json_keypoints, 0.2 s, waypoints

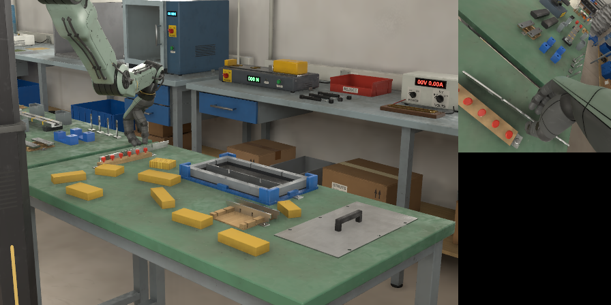R 503 474 47, 9 -28 -96, -29 91 -29, 26, tips 19 33 149, 30 78 150, 8 79 149, -13 49 80. Base. Camera -472 -1691 624, 51 82 -26, 85 -53 0
{"arm": {"points": [492.0, 507.9, 161.3, 509.7, 453.4, 53.4, 496.4, 495.3, 39.8], "thumb": [19.1, 33.5, 148.6], "index": [30.4, 78.4, 149.7], "middle": [8.5, 78.8, 149.4], "ring": [-13.2, 48.6, 79.8]}, "base": [0.0, 0.0, 0.000]}

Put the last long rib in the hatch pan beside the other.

{"arm": {"points": [494.3, 507.9, 147.1, 510.7, 457.1, 38.0, 499.9, 491.4, 26.9], "thumb": [19.1, 38.2, 148.6], "index": [30.4, 74.5, 149.7], "middle": [7.7, 74.9, 149.4], "ring": [-13.2, 48.6, 79.9]}}
